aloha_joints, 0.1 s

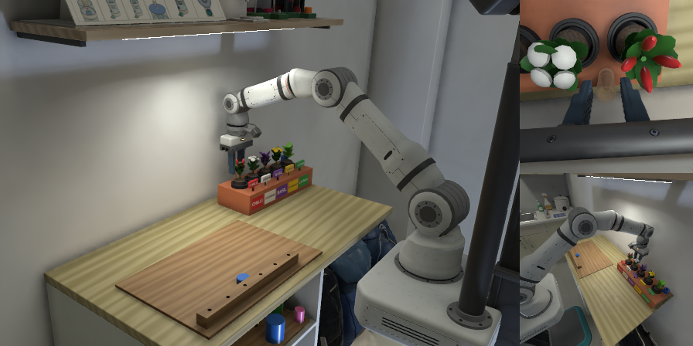R joints 6 48 63 0 68 -4, 738 -75 111, 0 -1 -100, 4 100 -1, 31. Torso joints 488. Base. Camera -215 1119 665, 55 -76 -35, -80 -59 3
[0.108, 0.843, 1.108, -0.008, 1.187, -0.066, 0.28, 0.488, 0.000, 0.000, 0.000]

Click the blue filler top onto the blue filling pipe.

[0.106, 0.839, 1.103, -0.008, 1.198, -0.065, 0.28, 0.488, 0.000, 0.000, 0.000]
